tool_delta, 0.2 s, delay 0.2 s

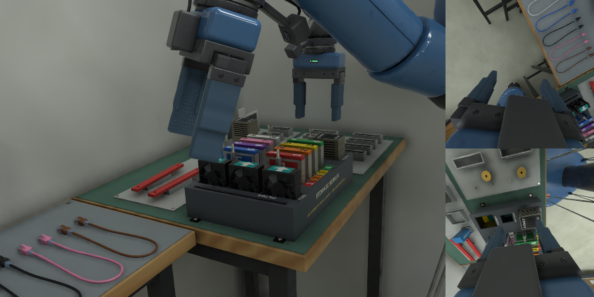R 183 209 898, -4 100 -5, 84 0 -55, 68. L -39 115 439, -33 94 -9, -29 -1 96, 94. Base. Camera 352, -2 29 96, 100 7 0

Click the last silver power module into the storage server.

R533409498500503500500 L500501501500500500500 B500500500
